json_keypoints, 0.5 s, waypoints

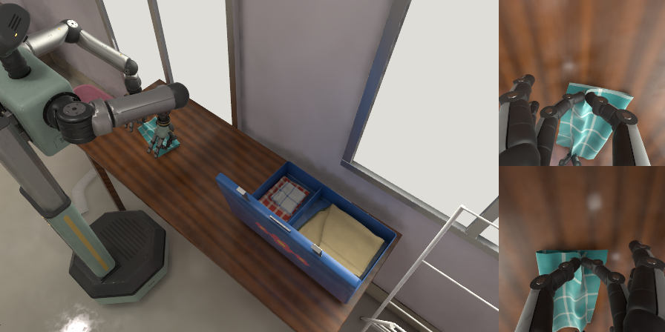R 438 -97 37, -15 0 -99, -99 6 15, 0, tips 0 -11 145, 23 78 145, 0 6 147, -23 87 142. L 467 127 37, -14 -7 -99, 99 -6 -13, 0, tips 0 14 144, 23 -78 145, 0 -2 146, -23 -77 145. Base. Camera -193 -1177 1452, 45 39 -80, 65 -76 0
{"right": {"points": [455.9, -97.0, 155.7, 447.8, -97.4, 35.6, 428.0, -96.2, 38.6], "thumb": [0.0, -10.9, 145.1], "index": [23.0, 77.9, 145.3], "middle": [0.0, 5.6, 147.1], "ring": [-23.0, 86.5, 141.7]}, "left": {"points": [483.5, 136.0, 155.0, 476.7, 126.9, 35.2, 456.9, 128.1, 37.9], "thumb": [0.0, 14.4, 144.1], "index": [23.0, -77.9, 145.3], "middle": [0.0, -2.3, 145.9], "ring": [-23.0, -77.2, 145.1]}, "base": [0.0, 0.0, 0.000]}

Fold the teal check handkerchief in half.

{"right": {"points": [438.5, -95.1, 144.4, 430.4, -95.4, 24.2, 410.7, -94.2, 27.2], "thumb": [0.0, 3.4, 138.5], "index": [23.0, 78.7, 144.7], "middle": [0.0, -16.0, 135.5], "ring": [-23.0, 87.7, 140.2]}, "left": {"points": [467.4, 138.1, 143.4, 460.6, 128.8, 23.5, 440.8, 130.0, 26.2], "thumb": [0.0, 2.8, 139.4], "index": [23.0, -78.3, 144.9], "middle": [0.0, 15.4, 135.6], "ring": [-23.0, -77.7, 145.0]}, "base": [0.1, 0.1, 0.000]}
